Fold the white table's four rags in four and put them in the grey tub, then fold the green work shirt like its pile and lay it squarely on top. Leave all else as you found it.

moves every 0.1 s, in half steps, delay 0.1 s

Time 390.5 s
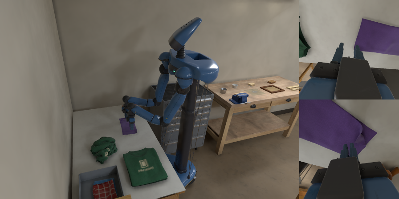C528 R449793681501600501415500553009e528743688 L467777617500600500475500597035e540740594

R498536499
R500512500499500502500
hold
R500498500500500500497
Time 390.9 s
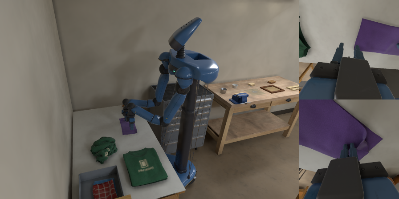C528 R449801680500600500414500551009e528743688 L467777617500600500475500597035e540740594

R500498500
R496498502
R477500512
R458500523500500500508
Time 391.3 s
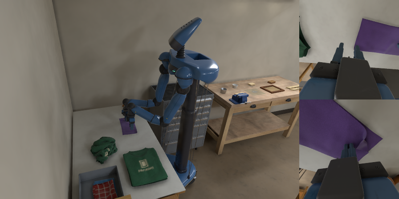C528 R448801681500600500414500551001e528743688 L467777617500600500475500597035e540740594

R452498528
R453498526
R457498524
R461498523
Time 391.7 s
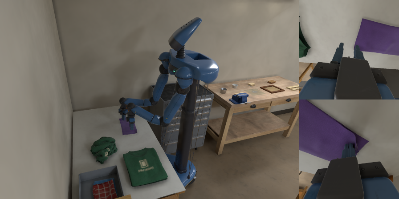C528 R439801686501600500414500551001e518741689 L467777617500600500475500597035e540740594

R465498521
R466500519
R469500519
R473498517
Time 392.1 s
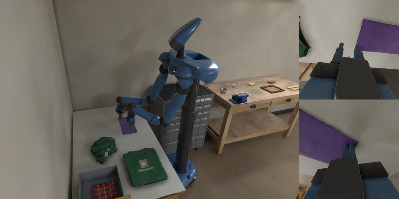C528 R430801691501600500414500551008e510738690 L467777617500600500475500597035e540740594

R476492514
R478486511500500503500
R485474509499504502500
R492460507500508500500
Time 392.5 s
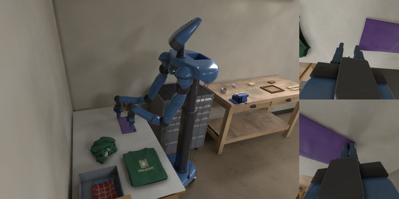C528 R425799694500600500414500551008e505736691 L467777617500600500475500597035e540740594

R504458501500516500500
R515464494500526500500
R526466490500530500500
R530466488500528500500
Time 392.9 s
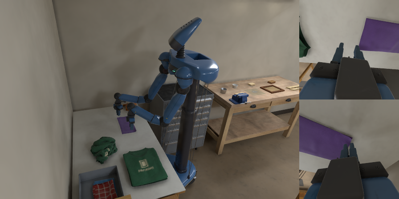C528 R425791694500600500421500561008e505737691 L467777617500600500475500597035e540740594

R537470486500528500500
R538472485500530500500
R538476485501530498500
R538482485500528497500
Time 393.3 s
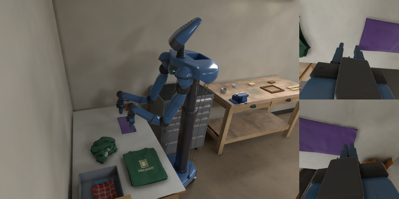C528 R433784691499600500437499578008e512739690 L467777617500600500475500597035e540740594

R537486483498528499500
R535488482500526500500
R535490479500526500500
R536492478500526500500
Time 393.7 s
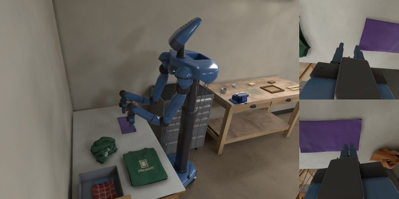C528 R441781688500600500455500589008e519741689 L467777617500600500475500597035e540740594

R539494477500526500500
R536496478498524499500
R523498485498514499500
hold
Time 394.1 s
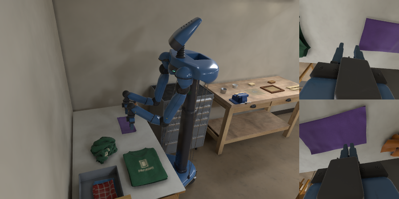C528 R449779683500600500473500596008e526743688 L467777617500600500475500597035e540740594

hold
hold
hold
R508500465500498500536 L512498479
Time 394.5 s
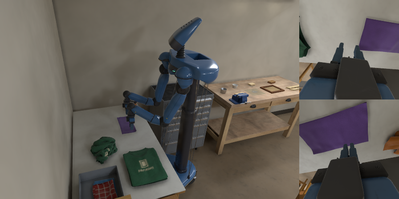C528 R450779682500600500475500597008e526743688 L467777617500600500475500597035e540740594

R514500429500496500500 L523494459
R515502417500496500500 L525494453502500504500
R514504419500496500500 L522494454502500507500
R515506422500496500500 L522494456501500506500
